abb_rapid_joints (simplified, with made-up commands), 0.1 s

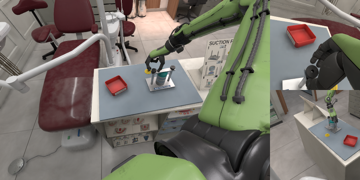R joints -46 123 88 37 99, 476 -384 155, -15 12 -98, 76 64 -4, 35, tips 14 22 124, 24 72 126, 6 72 125, -10 40 66. Torso joints 685. Base. Camera 113 -38 630, 50 -30 -81, -52 -86 0
MoveAbsJ [-45.9,123.1,88.1,37.5,98.6], v10, fine, tool0;
g_MoveTo 34.9;
Set_thumb [14.5,22.2,123.9];
Set_index [23.8,72.2,125.7];
Set_middle [5.9,71.9,125.2];
Set_ring [-9.7,40.5,65.7];
Set_torso [684.8];
Set_base [0.0,0.0,0.0];

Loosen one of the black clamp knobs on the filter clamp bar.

MoveAbsJ [-45.8,123.2,88.0,37.4,98.6], v10, fine, tool0;
g_MoveTo 35.1;
Set_thumb [14.6,22.7,123.9];
Set_index [23.8,71.2,125.2];
Set_middle [5.9,72.7,125.1];
Set_ring [-9.8,40.5,65.8];
